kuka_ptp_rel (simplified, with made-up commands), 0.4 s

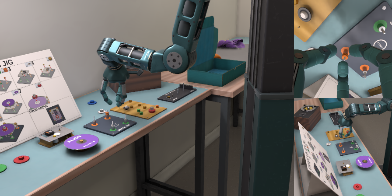R joints 23 8 92 -44 -87 -96, 401 -227 78, 10 -12 -99, 29 95 -8, 24, tips 0 -20 153, 17 10 152, -18 10 153. Torso joints 830. Base. Camera 173 1089 543, 7 -94 -32, -100 -7 -3

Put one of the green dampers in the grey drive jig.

PTP_REL {A1 7.62, A2 -10.56, A3 9.08, A4 -0.13, A5 7.44, A6 -0.42}
GRIP(23.4)
